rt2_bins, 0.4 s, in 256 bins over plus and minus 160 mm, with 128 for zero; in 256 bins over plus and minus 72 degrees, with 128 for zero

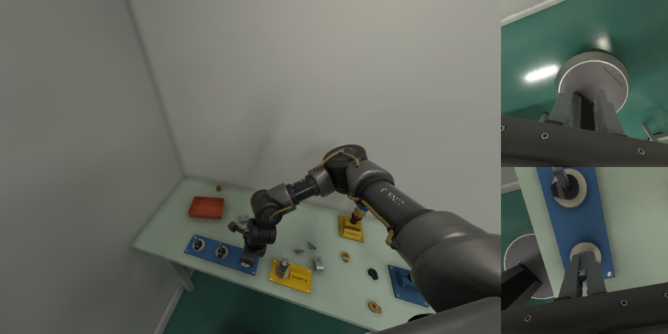R 419 -62 47, 11 20 -97, 88 -48 0, 7. L 190 260 18, 0 0 -100, 50 -87 0, 30. Base. Camera 132 -17 748, 73 -15 -67, -21 -98 0

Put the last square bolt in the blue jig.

0 128 129 128 127 128 128 194 128 128 128 128 128 128 186 128 128 128
